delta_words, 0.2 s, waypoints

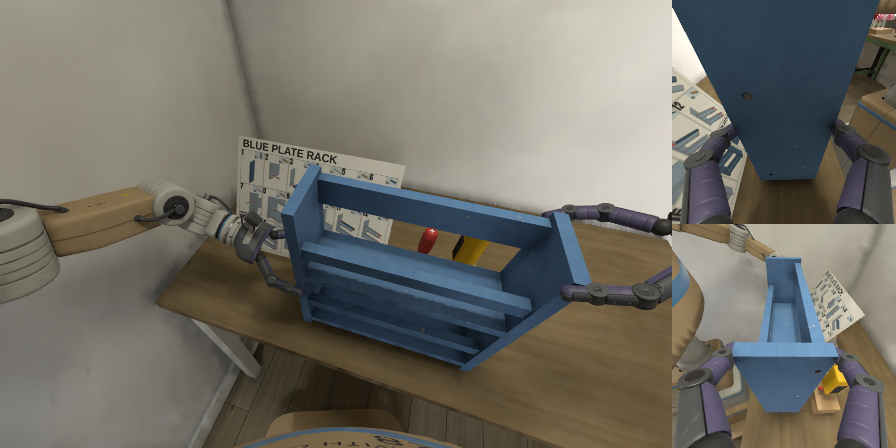R 277 268 194, -85 44 28, 32 1 95, 103, tips 0 -60 147, 0 60 147. L -57 464 301, 90 33 -27, -30 2 -95, 103, tips 0 60 146, 0 -59 147. Base. Camera 633, 0 75 66, 100 0 0

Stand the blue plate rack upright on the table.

R down 1 tipaway 0 close 15t500546495i500433484 L left 1 down 2 tipaway 0 close 15t500454495i500566484 B500500500
